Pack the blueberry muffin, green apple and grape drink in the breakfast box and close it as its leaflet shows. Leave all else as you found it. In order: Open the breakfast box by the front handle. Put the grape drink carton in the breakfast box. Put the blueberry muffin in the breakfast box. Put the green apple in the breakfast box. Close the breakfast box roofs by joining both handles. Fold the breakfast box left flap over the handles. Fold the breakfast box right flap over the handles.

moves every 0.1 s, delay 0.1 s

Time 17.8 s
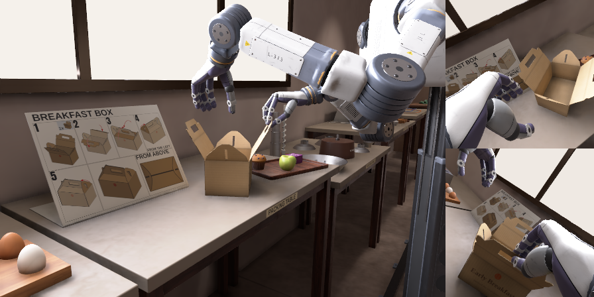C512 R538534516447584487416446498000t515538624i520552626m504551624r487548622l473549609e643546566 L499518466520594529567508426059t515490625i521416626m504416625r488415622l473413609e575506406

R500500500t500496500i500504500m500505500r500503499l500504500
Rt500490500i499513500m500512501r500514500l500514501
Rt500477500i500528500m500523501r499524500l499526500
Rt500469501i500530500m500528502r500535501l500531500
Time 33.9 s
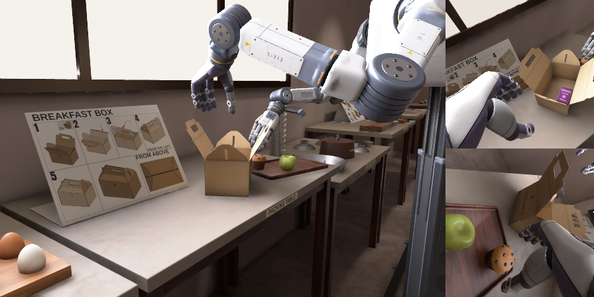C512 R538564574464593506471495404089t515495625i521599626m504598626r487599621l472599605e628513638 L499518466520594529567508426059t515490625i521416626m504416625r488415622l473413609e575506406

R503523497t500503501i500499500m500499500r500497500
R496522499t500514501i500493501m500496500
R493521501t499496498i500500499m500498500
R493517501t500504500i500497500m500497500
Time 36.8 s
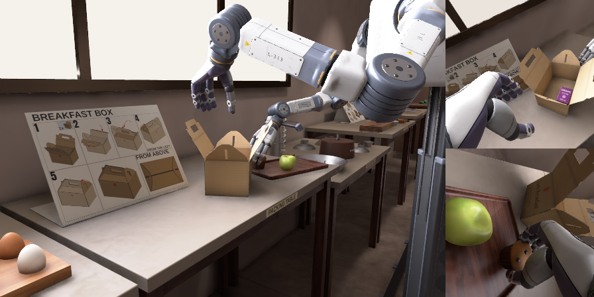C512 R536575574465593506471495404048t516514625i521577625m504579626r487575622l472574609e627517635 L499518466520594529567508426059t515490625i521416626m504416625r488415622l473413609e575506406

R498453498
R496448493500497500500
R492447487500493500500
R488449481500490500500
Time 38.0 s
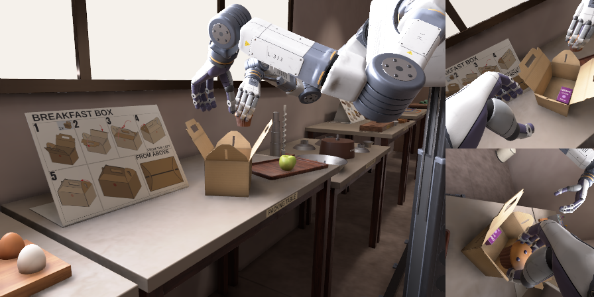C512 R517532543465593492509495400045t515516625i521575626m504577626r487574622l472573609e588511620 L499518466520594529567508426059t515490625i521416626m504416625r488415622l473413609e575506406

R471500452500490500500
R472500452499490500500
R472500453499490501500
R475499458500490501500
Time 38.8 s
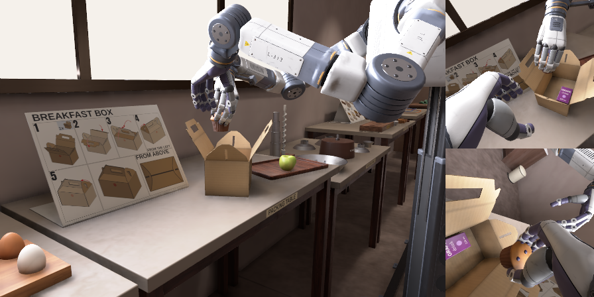C512 R499532513468594485531495405043t515517624i521574626m504576625r487573622l472572609e566505590 L499518465520594529567508426059t515490625i521416626m504416625r488415622l473413609e575506406

hold
R501499501500500501500
hold
hold
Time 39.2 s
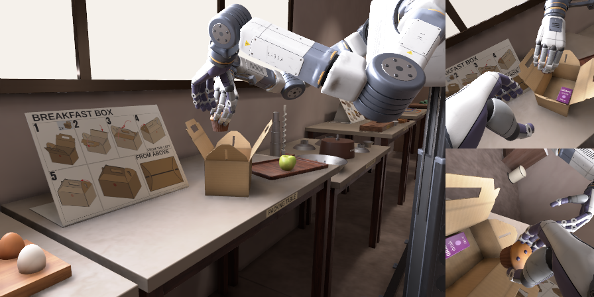C512 R499532513467593485531495405043t515517624i521574626m504576625r487573622l472572609e567505591 L499518466520594529567508426059t515490625i521416626m504416625r488415622l473413609e575506406

hold
hold
R499500501
hold
hold
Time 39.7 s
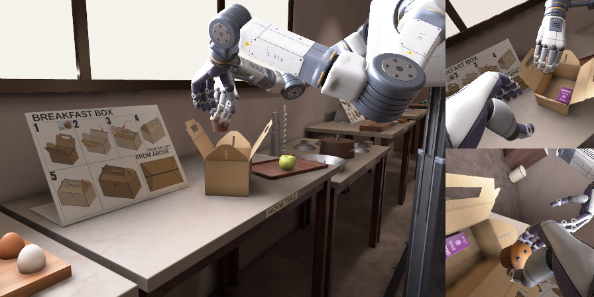C512 R499532513467593485531495405043t515517624i520574625m504576625r487573622l472572609e567505591 L499518466520594529567508426059t515490625i521416626m504416625r488415622l473413609e575506406

hold
R500518500
R500537500
R501553500
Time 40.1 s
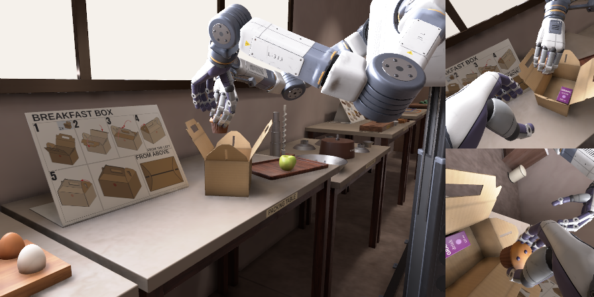C512 R499539513468593485531495405043t515517624i520574625m504576625r487573622l472572609e568507590 L499518466520594529567508426059t515490625i521416626m504416625r488415622l473413609e575506406

R500554500
R501553500
R501550500
R501548500
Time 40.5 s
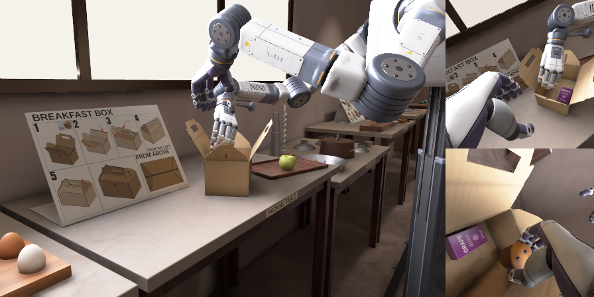C512 R499560513468593485531495405043t515517624i520574625m504576625r487573622l472572609e572514586 L499518466520594529567508426059t515490625i521416626m504416625r488415622l473413609e575506406

R501545500
R500537500
R500528500
R500521500
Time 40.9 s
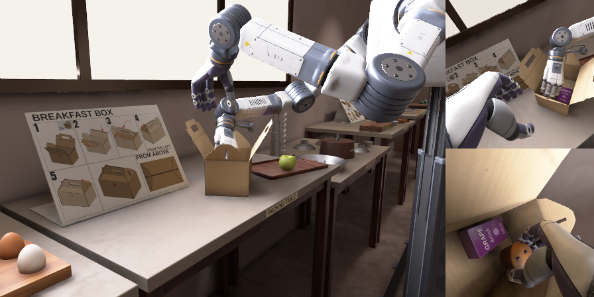C512 R499575513468593485531495405043t515517624i520574625m504576625r487573622l472572609e574518581 L499518466520594529567508426059t515490625i521416626m504416625r488415622l473413609e575506406

R500516500500500500500
R500509500
hold
Rt500509499i500494499m500496500r500499500l500499500
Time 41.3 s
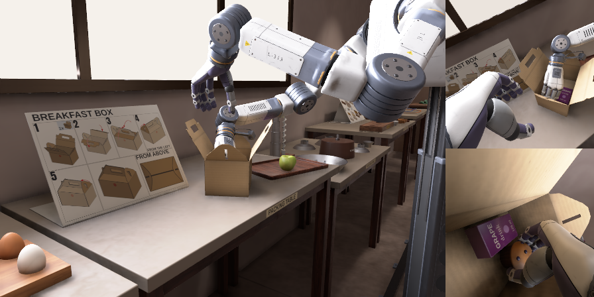C512 R499579513468593484531495405042t515517624i520574625m504576625r487573622l472572609e574518579 L499518466520594529567508426059t515490625i521416626m504416625r488415622l473413609e575506406

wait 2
R500501500t500504500i500497500m500498500
Rt501500500i500501500m500501500r500501500l500501500
Rt500498500i500503500m500503500r500503500l500503500
Rt500496500i500505500m500505500r500505500l500505500
R500500500t500490500i500511500m500510500r500513500l500515500
Rt500489500i500512500m500511499r500514500l500517499
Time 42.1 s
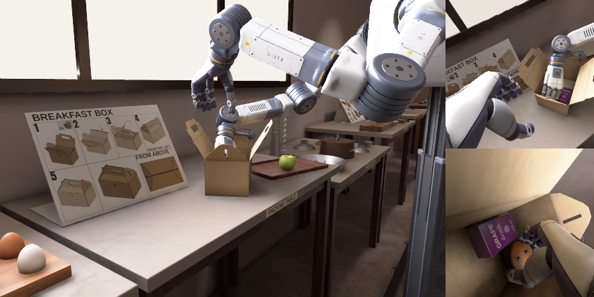C512 R499580513468593485531495405049t515514625i521578626m504579626r487577622l472575609e574518579 L499518466520594529567508426059t515490625i521416626m504416625r488415622l473413609e575506406

hold
hold
Rl500501500
hold
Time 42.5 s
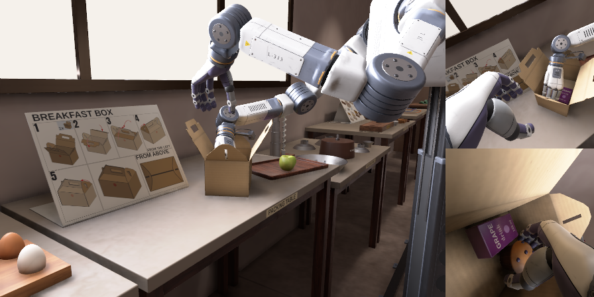C512 R499580513468593485531495405069t515504624i521588625m504589625r487589622l472591608e574518579 L499518466520594529567508426059t515490625i521416626m504416625r488415622l473413609e575506406

R500492500
R500479500
R499463500
R499451500e493489519
R500444500e491485520
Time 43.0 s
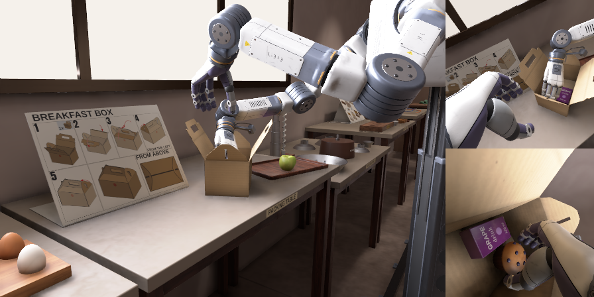C512 R499570513467593485531495405069t515504624i521588625m504589625r487589622l472591609e573516584 L499518466520594529567508426059t515490625i521416626m504416625r488415622l473413609e575506406

R500441500
R500442500
R500441500
R507446506499501499500
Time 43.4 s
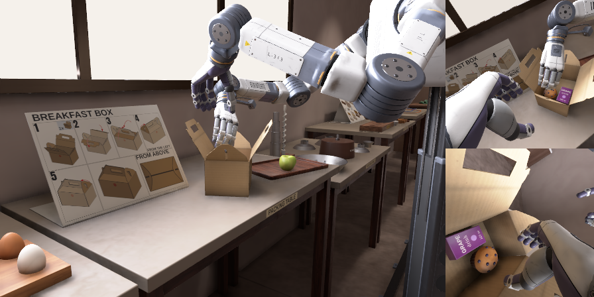C512 R499547514467593485531495405069t515504624i521588625m504589625r487589622l472591609e569509590 L499518466520594529567509426059t515490625i521416626m504416625r488415622l473413609e575506406

R518455516499502499500
R530471528498503499500
R538486535497504499500
R543497539497504498500
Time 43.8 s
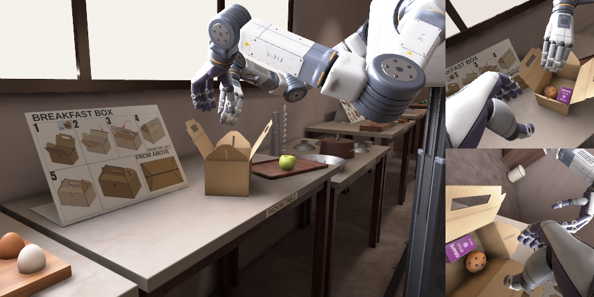C512 R507531521468593484528493404069t515504624i521588625m504589625r487589622l472591609e575510603 L499518465520594529567509426059t515490625i521416626m504416625r488415622l473413609e575506406

R544500539497504498500
R544501539497504498500
R543501538497504499500
R543501539497504498500
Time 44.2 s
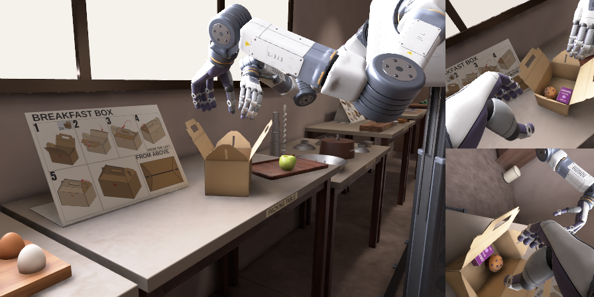C512 R525530536468593482522489403069t515504624i521588625m504589625r487589622l472591609e591514620 L499518466520594529567509426059t515490625i521416626m504416625r488415622l473413609e575506406

R543501539497505498500
R543503540497505498500
R543507539497504499500
R541514537498504499500
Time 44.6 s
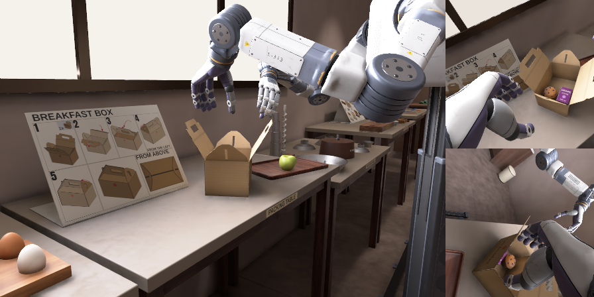C512 R542531552468593480515484402069t515504624i521588625m504589625r487589622l472591609e613511636 L499518466520594529567509426059t515490625i521416626m504416625r488415622l473413609e575506406

R539523535498504498500e558475531
R534532530498504498500
R529541527498503499500
R526547523498503499500
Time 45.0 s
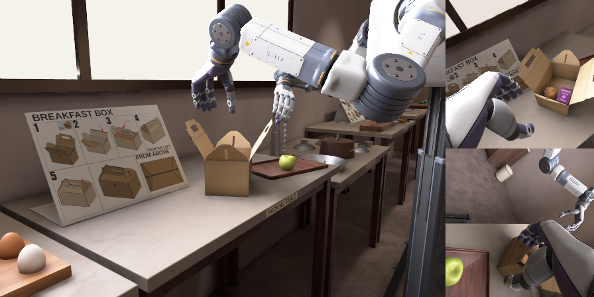C512 R557541565469593479510481402069t515504624i521588625m504589625r487589622l472591609e635502646 L499518466520594529567509426059t515490625i521416626m504416625r488415622l473413609e575506406

R523550521498503499500
R520546518
R516538515499502499500
R511525510
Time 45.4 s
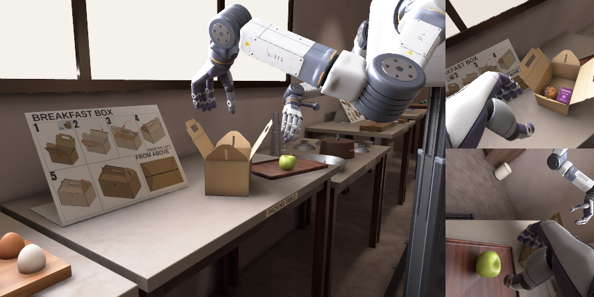C512 R566559573469592477506478403069t515504624i521588625m504589625r487589622l472591609e645500647 L499518466520594529567509426059t515490625i521416626m504416625r488415622l473413609e575506406

R506512504
R501503501
hold
hold
hold
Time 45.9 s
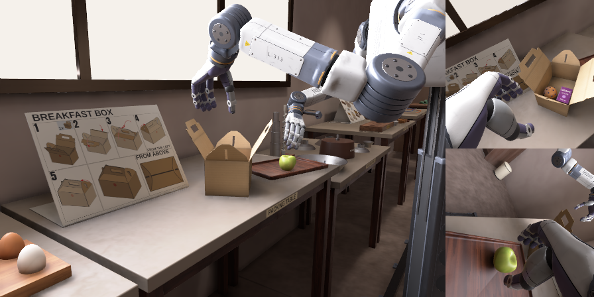C512 R568564575469592477505478403069t515504624i521588625m504589625r487589622l472591609e646500646 L499518466520594529567508426059t515490625i521416626m504416625r488415622l473413609e575506406

hold
R500500499
hold
R500500499
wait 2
R498508497t500494500i500507500m500507500r500507500l500505498
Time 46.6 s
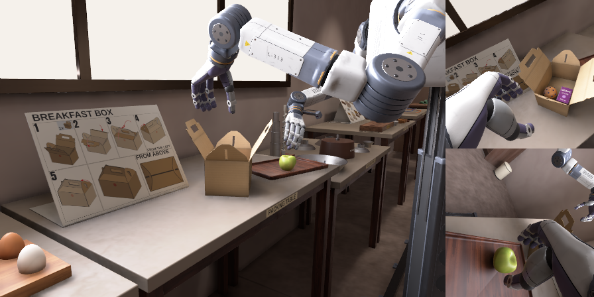C512 R568564574469592477505478403069t515504624i521588625m504589625r487589622l472591609e646500646 L499518466520594529567508426059t515490625i521416626m504416625r488415622l473413609e575506406

R495517495
R493523493m500505500
R493522494
R494520495
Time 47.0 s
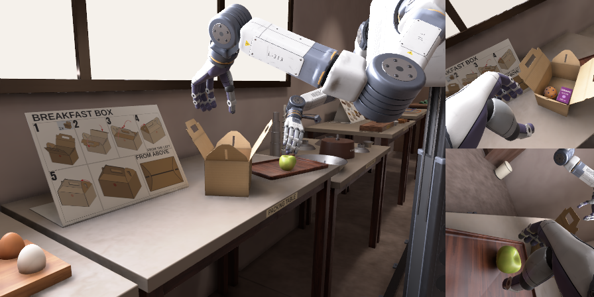C512 R566571572469592477505478403082t515499624i521595626m504595625r487596622l472595607e644508642 L499518466520594529567508426059t515490625i521416626m504416625r488415622l473413609e575506406

R495517496
R496514496
R496512497
R497508498
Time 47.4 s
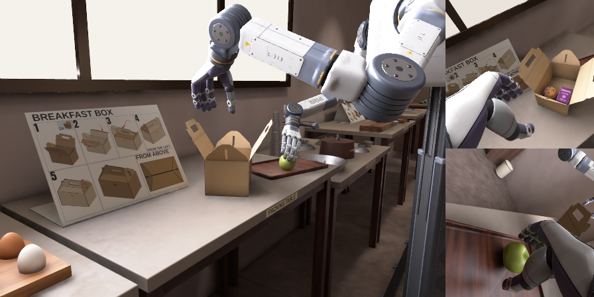C512 R564577571469592477505478403082t515498624i521595626m504595625r487596622l472596607e643512639 L499518466520594529567508426059t515490625i521416626m504416625r488415622l473413609e575506406

hold
hold
hold
Rt500505500i500496500m500495500r500495500l500488503
hold
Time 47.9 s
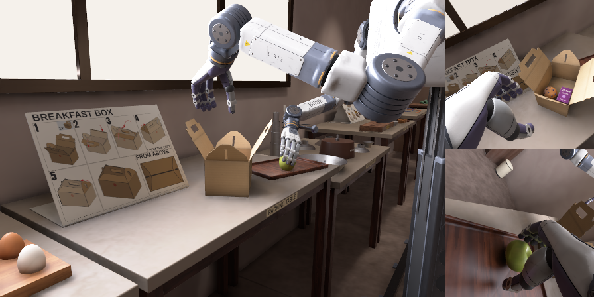C512 R563579570469592477505478403080t515499624i521594626m504594625r487595622l472593607e643513639 L499518466520594529567508426059t515490625i521416626m504416625r488415622l473413609e575506406

Ri500496500m500495500r500495500l500490502
Rt500504500i500496500m500495500r500495500l500495500
Rt500504500i500496500m500495500r500495500l500496500
Rt500504500i500496500m500495500r500495500l500496500
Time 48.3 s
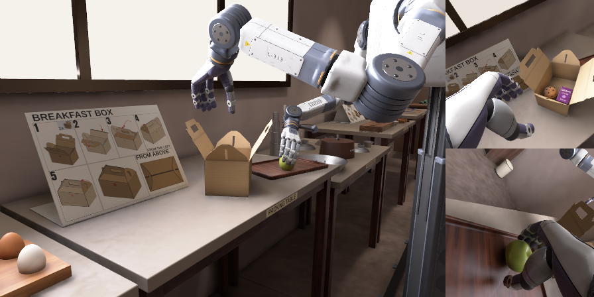C512 R563579570469592477505478403068t515505624i521589625m504587625r487588622l472581609e643513639 L499518466520594529567508426059t515490625i521416626m504416625r488415622l473413609e575506406

Rt500504500i500496500m500495500r500495500l500495500
Rt500504500i500496500m500495500r500495500
Rt500504500i500496500m500495500r500495500l500496500
Rt500504500i500495500m500495500r500495500l500495500
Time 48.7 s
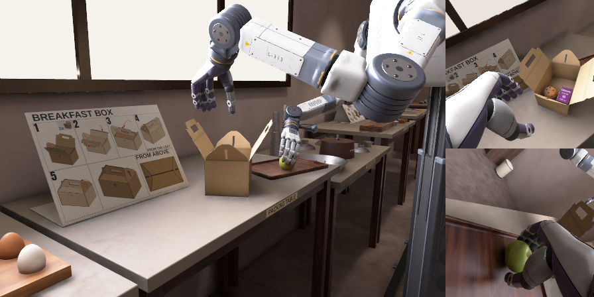C512 R563578570469592477505478403059t515509624i521584625m504582625r487582622l472576609e643513639 L499518466520594529567508426059t515490625i521416626m504416625r488415622l473413609e575506406

Rt500499500i500495500m500501500r500495500l500495500
Ri500495500m500501500r500495500l500495500
Rt500503500i500499500m500499500r500497500l500505500
Rt500510500i500498500m500497500
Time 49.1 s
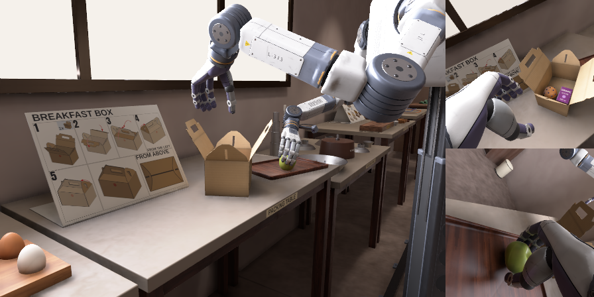C512 R563578570469592477505478403058t515508624i521580626m504582625r487576622l472572609e643513639 L499518466520594529567508426059t515490625i521416626m504416625r488415622l473413609e575506406

Rt501516499i500495499m500495499
Rt501516498i500493499
R500493500t501515498i500491499m500494499r500499500l500499500
R500479500m500493499r500498500
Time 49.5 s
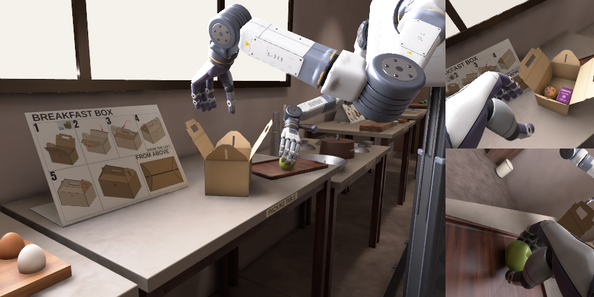C512 R563578570469592477505478403054t516512624i521581625m504581625r487576622l472577609e643513639 L499518466520594529567508426059t515490625i521416626m504416625r488415622l473413609e575506406

R499463500500501500500
R498452499500502500500i500491499
R494448495501506497500
R489450491503511494500
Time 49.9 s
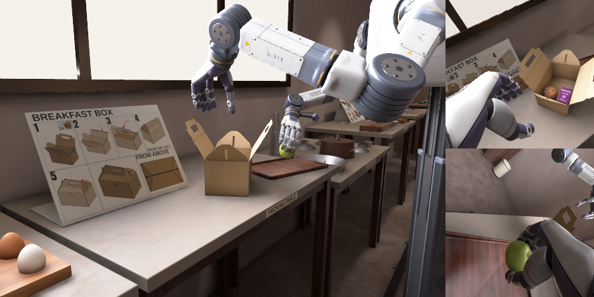C512 R563561570470593479501478402054t516512624i521580625m504580625r487574622l472576609e642505644 L499518466520594529567508426059t515490625i521416626m504416625r488415622l473413609e575506406

R484453488504515492500
R482457487505517491500
R480460486505517491500
R479464484504517491500
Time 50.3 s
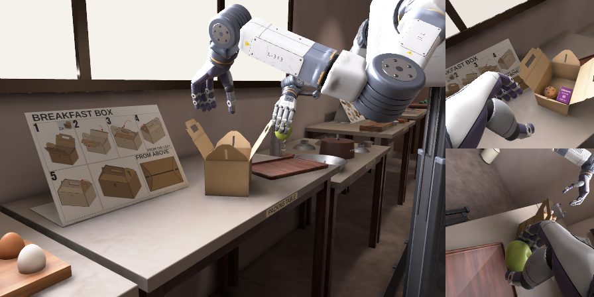C512 R556544565477597491479486403054t516512624i521580625m504580625r487574622l472576609e633504645 L499518466520594529567508426059t515490625i521416626m504416625r488415622l473413609e575506406

R476469482504517491500
R473476480505517491500
R468482478505518491500
R465488476505518491500
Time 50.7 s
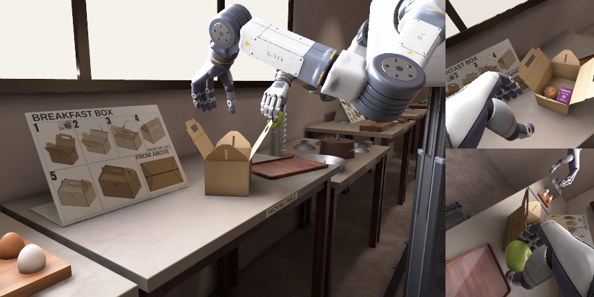C512 R546534558489599502456496410054t516512624i521580625m504580625r487574622l472576609e614511636 L499518466520594529567508426059t515490625i521416626m504416625r488415622l473413609e575506406

R463493474504517491500
R461496472505517491500
R460498471505517491500
R460499471505517492500
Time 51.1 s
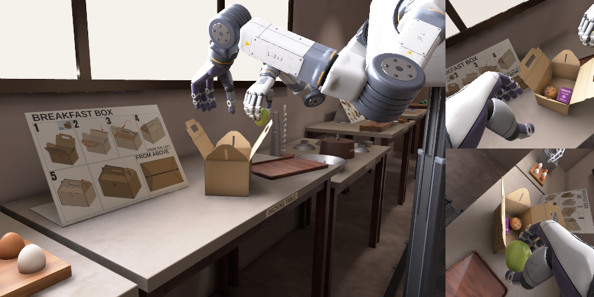C512 R531532548503600509436509424054t516512624i521580625m504580625r487574622l472576609e592515620 L499518466520594529567508426059t515490625i521416626m504416625r488415622l473413609e575506406

R460499472505517492500
R460499472505517492500
R464499475504515492500
R470500479503512494500
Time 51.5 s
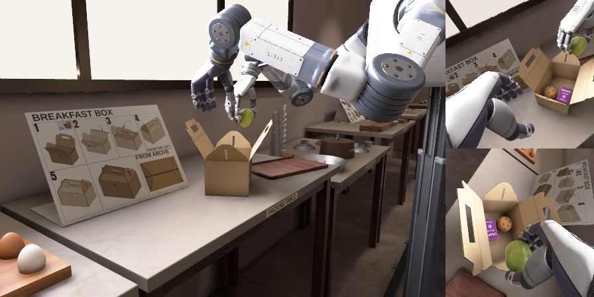C512 R516532537518597514422522441054t516512624i521580625m504580625r487574622l472576609e576511602 L499518466520594529567508426059t515490625i521416626m504416625r488415622l473413609e575506406

R480499487502508496500
R491499494501504499500
Rt499515498m501494499
R501500501500500501500
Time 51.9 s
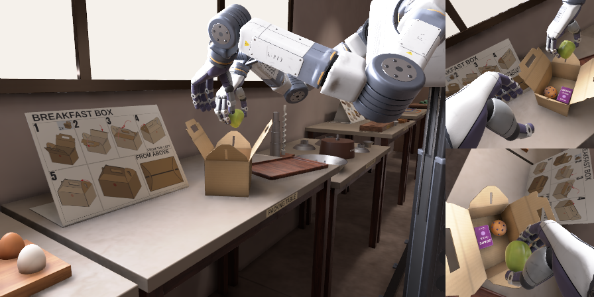C512 R511531534522597514419526447054t516512624i521580625m504580625r487574622l472576609e571509596 L499518466520594529567508426059t515490625i521416626m504416625r488415622l473413609e575506406

hold
hold
hold
R500518500t501515499
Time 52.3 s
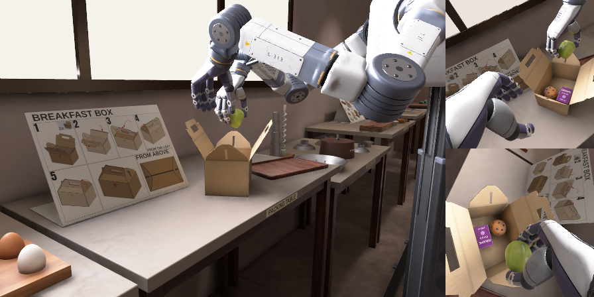C512 R511532534522597514419526447054t514512624i521580625m505581625r487574622l472576609e571509597 L499518466520594529567508426059t515490625i521416626m504416625r488415622l473413609e575506406

R500537500
R501552501
R500553501
R500552501
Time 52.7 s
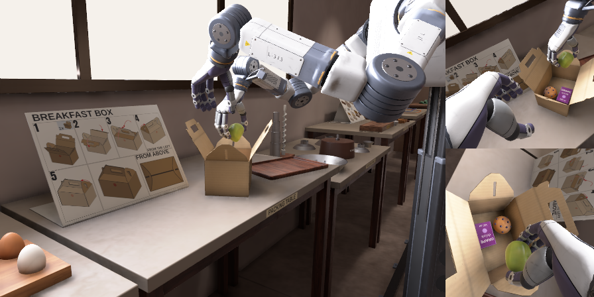C512 R511549534522597514419526447054t515512624i521580625m505581625r487574622l472576609e577515597 L499518466520594529567508426059t515490625i521416626m504416625r488415622l473413609e575506406

R501550500
R501547500t502515499
R501545500
R500538500
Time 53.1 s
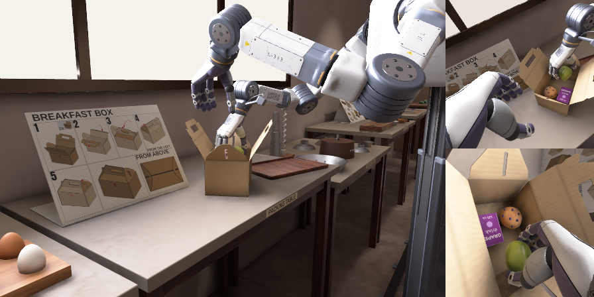C512 R511568534522597514419526447054t516512625i521580625m505580625r487574622l472576609e581521595 L499518466520594529567508426059t515490625i521416626m504416625r488415622l473413609e575506406

R500529500
R500521500
R500516500
R500509500
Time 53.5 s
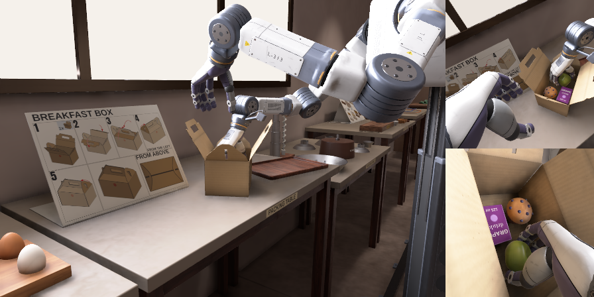C512 R511578534522597514419526447054t516512625i521580625m505580625r487574622l472576609e583524593 L499518466520594529567508426059t515490625i521416626m504416625r488415622l473413609e575506406

hold
R500501500
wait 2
Rt501508500i499496500m500497500
Rt500501500i500501500m500500501
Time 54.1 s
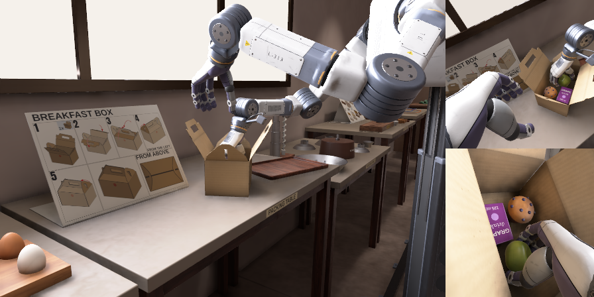C512 R511579534522597514419526447054t516511625i521580625m505580625r487574622l472576609e583524593 L499518466520594529567508426059t515490625i521416626m504416625r488415622l473413609e575506406

Rt500498500i500502500m500502500r500502500l500502500
Rt500496500i500504500m500504500r500505500l500505500
Rt500493500i500508500m500509499r500514500l500512500
Rr500514500l500513499
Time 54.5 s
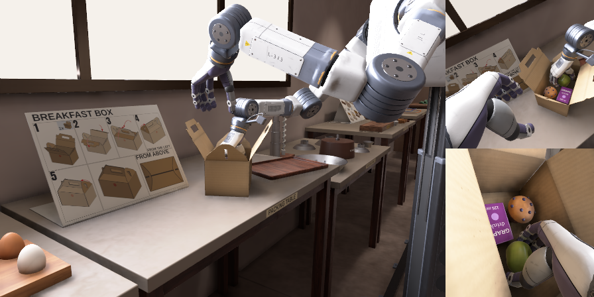C512 R511579534522597514419526447063t516507625i521585625m504585626r487580622l472583610e584524593 L499518466520594529567508426059t515490625i521416626m504416625r488415622l473413609e575506406

Rt499497500m500504500
hold
R500494500
R500482500
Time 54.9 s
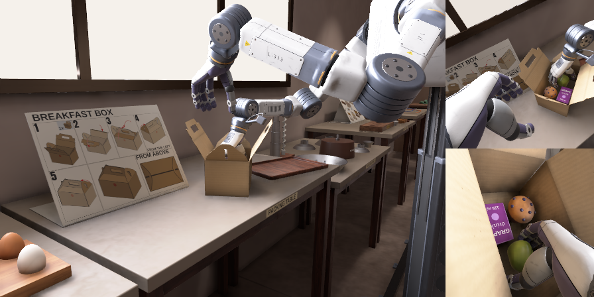C512 R511579534522597514419526447071t515504625i521589625m504589626r487590622l472591608e584524593 L499518466520594529567508426059t515490625i521416626m504416625r488415622l473413609e575506406

R500468500
R500457500
R499451500
R499447500e485483507
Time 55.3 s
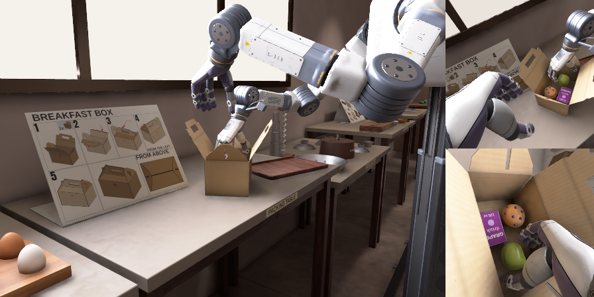C512 R511563534521597514419526447071t515504625i521589625m504589626r487590622l472591608e581520595 L499518466520594529567508426059t515490625i521416626m504416625r488415622l473413609e575506406

R500447500
R500449500
R500453500
R500462500
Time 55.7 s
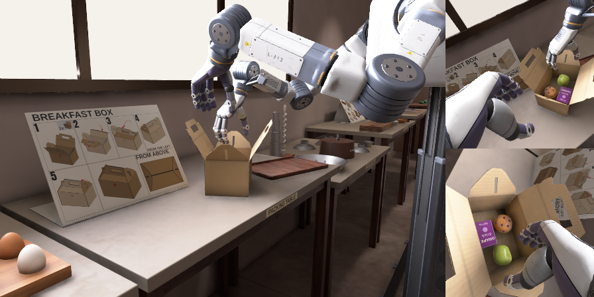C512 R511543534521597514419526447071t515504625i521589625m504589626r487590622l472591608e575514597 L499518466520594529567508426059t515490625i521416626m504416625r488415622l473413609e575506406

R500476500
R500489500
hold
hold
